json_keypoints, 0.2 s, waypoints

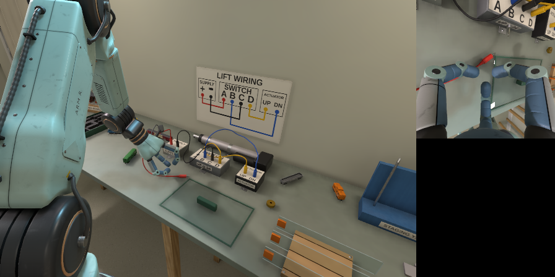R 418 153 911, 37 -47 -80, -41 -86 31, 24, tips 0 -20 133, 17 10 133, -17 10 132. Base. Camera -55 -287 1391, 74 45 -49, 53 -85 2
{"arm": {"points": [372.8, 209.1, 1007.7, 426.7, 172.0, 904.7, 408.5, 134.4, 918.1], "thumb": [0.0, -20.2, 133.0], "index": [17.3, 9.8, 132.6], "middle": [-16.9, 10.1, 132.5]}, "base": [0.0, 0.0, 0.000]}

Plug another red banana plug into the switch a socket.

{"arm": {"points": [386.3, 197.9, 993.4, 439.1, 159.4, 890.4, 419.9, 122.1, 903.9], "thumb": [0.0, -20.1, 133.7], "index": [16.9, 9.9, 132.6], "middle": [-16.5, 9.8, 132.5]}, "base": [-0.1, 0.0, 0.000]}
